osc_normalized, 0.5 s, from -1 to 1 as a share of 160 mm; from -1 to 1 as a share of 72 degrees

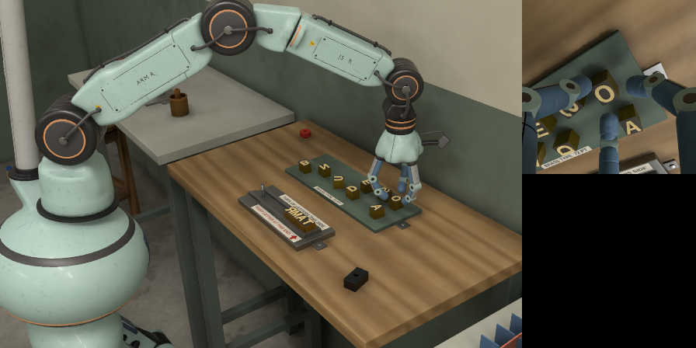R 530 -332 49, -1 1 -100, -89 -46 0, 36, tips 0 -26 147, 22 13 147, -23 13 146. Base. Camera -289 -1203 756, 43 76 -48, 85 -53 -8

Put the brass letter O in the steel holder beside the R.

[0.002, 0.000, -0.082, 0.000, 0.000, 0.000, 0.49, 0.000, 0.000, 0.000, 0.000, 0.000, 0.000, 0.000, 0.000, 0.000, 0.000, 0.000, 0.000]
